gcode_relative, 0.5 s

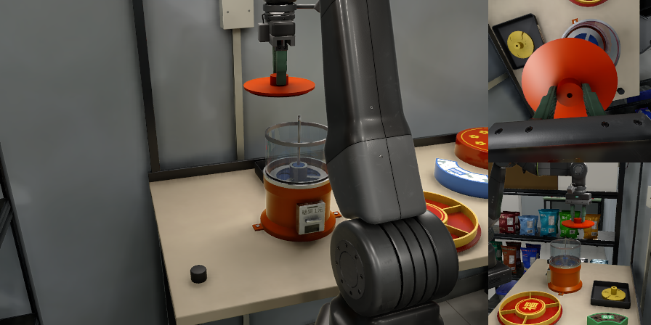R 350 -453 1137, 0 0 -100, -45 90 -1, 39. Camera 35 536 1364, 35 -86 -38, -93 -37 -3

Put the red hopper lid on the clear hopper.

G91 G1 X-49.3 Y24.9 Z-36.4 A0.2 B0.0 C6.5 S0.3
